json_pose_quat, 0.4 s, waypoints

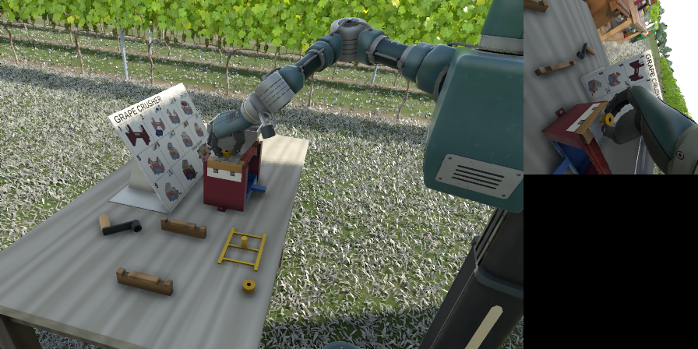R 568 -14 962, 23 -34 -91, 83 56 0, 20, tips 15 28 124, 23 63 125, 6 64 126, -10 43 56, -22 42 51. Base. Camera 145 640 1325, 38 -79 -48, -88 -47 8
{"arm": {"position": [0.568, -0.014, 0.962], "rotation": [0.185, 0.461, 0.862, -0.098], "gripper": 0.020, "thumb": [0.015, 0.028, 0.124], "index": [0.023, 0.063, 0.125], "middle": [0.006, 0.064, 0.126], "ring": [-0.010, 0.043, 0.056], "little": [-0.022, 0.042, 0.051]}, "base": [0.000, 0.000, 0.000]}

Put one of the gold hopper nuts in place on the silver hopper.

{"arm": {"position": [0.568, -0.014, 0.958], "gripper": 0.005, "thumb": [0.015, 0.040, 0.121], "index": [0.023, 0.060, 0.124], "middle": [0.006, 0.055, 0.122], "ring": [-0.011, 0.044, 0.055], "little": [-0.021, 0.041, 0.051]}}
